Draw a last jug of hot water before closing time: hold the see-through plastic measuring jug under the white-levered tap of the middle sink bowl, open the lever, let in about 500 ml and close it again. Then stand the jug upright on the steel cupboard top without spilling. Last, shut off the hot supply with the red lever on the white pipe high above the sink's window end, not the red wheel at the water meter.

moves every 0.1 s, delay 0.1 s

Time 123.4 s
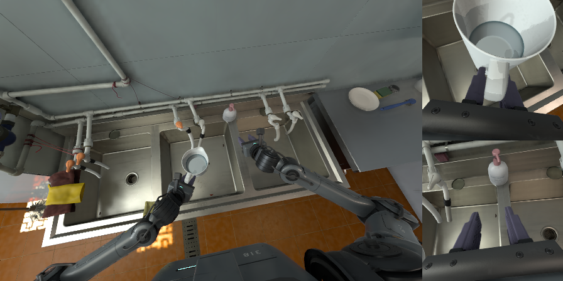C569 R545665315482569570597500526042e634620232 L480672268524577560593500463026e392630185 E490569

L499495502
hold
hold
hold
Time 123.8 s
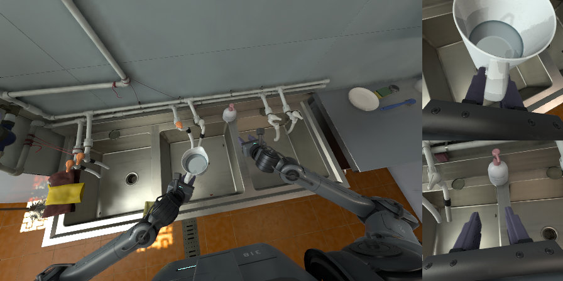C569 R545665315482569570597500526042e634620232 L480671268524576560593500463026e392630185 E490569

hold
hold
L500498502
hold
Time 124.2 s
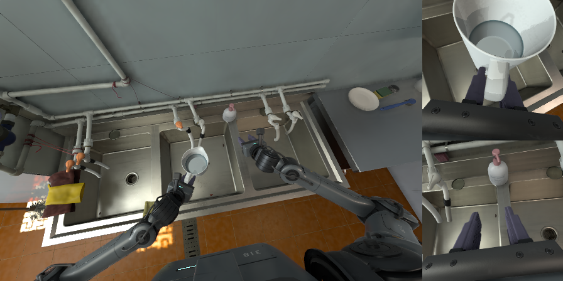C569 R545665315482569570597500526042e634620232 L480671269524576560593500463026e392630185 E490569

hold
hold
B500497497
B501490489
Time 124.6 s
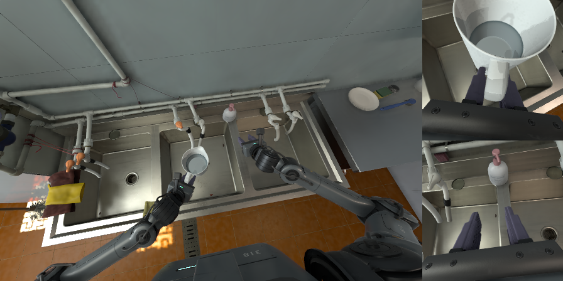C569 R545665315482569570597500526042e634620232 L480671269524576560593500463026e392630185 E490569

B502478476
B503466463
R504499501500499500500 B504456452
B504448443
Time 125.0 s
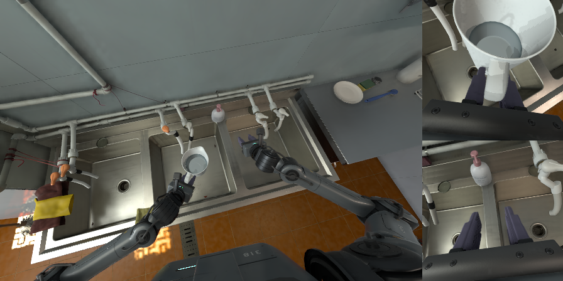C569 R545665315481569570597500526042e634620232 L480671269524576560593500463026e392630185 E490569

B504441436
L501498501503500499500 B504438432
B503436430
B503437431
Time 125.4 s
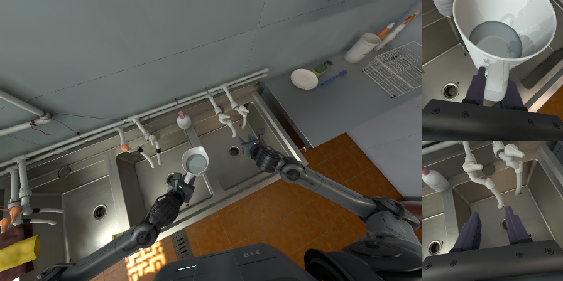C569 R545665315481569569596500527042e630620234 L480671269524576561593500463026e389630181 E490569

B503441434
B503447441
B503455449
B503464460
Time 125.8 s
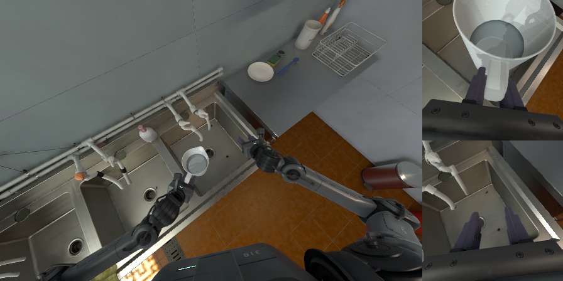C569 R545665315481569569596500527042e631620234 L480671269524576561593500463026e390630182 E490569

R498500500 B503475472
B502487486
B503496493
B509497489
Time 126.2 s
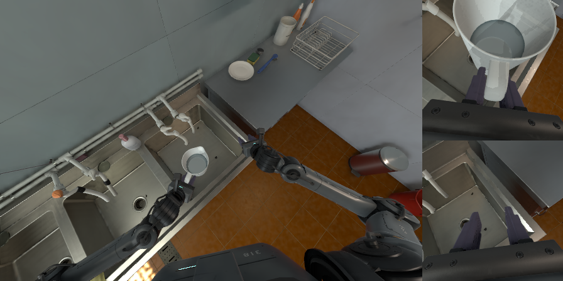C569 R545665315481570569596500527042e634620232 L480671269524576561593500463026e392630185 E490569

B520492477
B531485465
B540480454
B547476445
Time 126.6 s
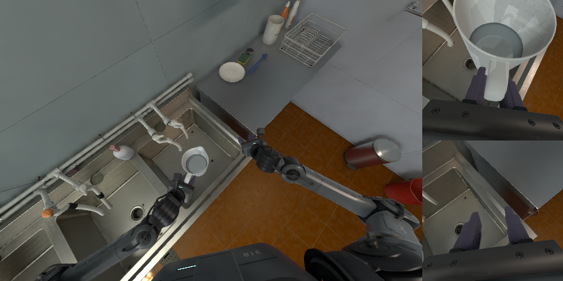C569 R545665315481569569596500527042e634620232 L480671269524576561593500463026e392630185 E490569

B552473439
B555472435
B556471433
B556471432
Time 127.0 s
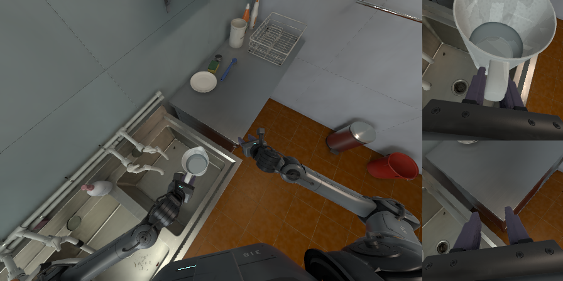C569 R545665315481569569596500527042e632620232 L480671269524576561593500463026e392630178 E490569

B554472435
B551474440
B544478448
B536482457
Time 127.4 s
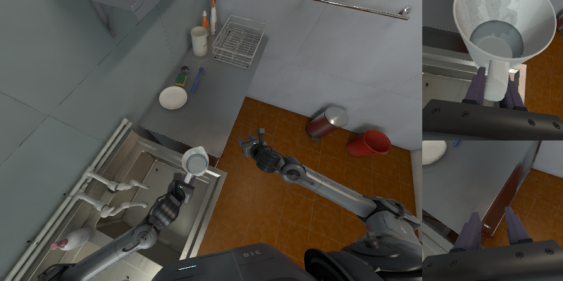C569 R545665315481569569596500527042e634620232 L480671269524576561593500463026e392630185 E490569

B528486467
B518491479
B507497491
hold
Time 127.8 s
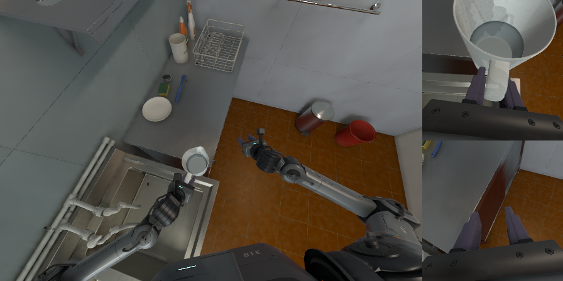C569 R545665316481569569596500527042e634620232 L480671269524575561593500463026e392630185 E490569

hold
hold
hold
hold
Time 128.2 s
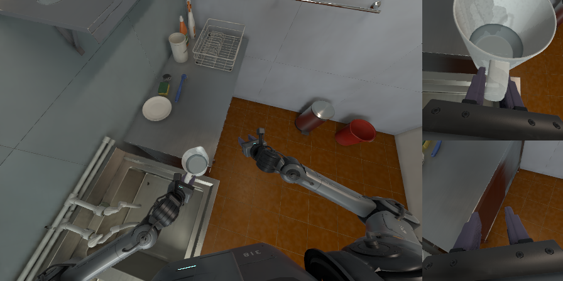C569 R545665315481569569596500527042e634620232 L480671269524576561593500463026e392630185 E490569

hold
L499500506
L499502513502499499500
L498503522
